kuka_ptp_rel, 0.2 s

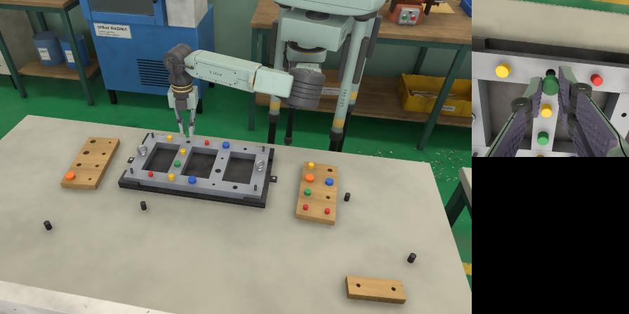R joints -23 110 82 109 68 91 69, 596 -259 92, 0 0 -100, -39 92 0, 18. Torso joints 572. Base. Camera 1380 324 806, -67 -34 -66, -46 89 1

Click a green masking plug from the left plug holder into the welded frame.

PTP_REL {A1 0.05, A2 -1.02, A3 1.41, A4 0.81, A5 1.41, A6 -1.17, A7 -0.31}
GRIP(0.0)
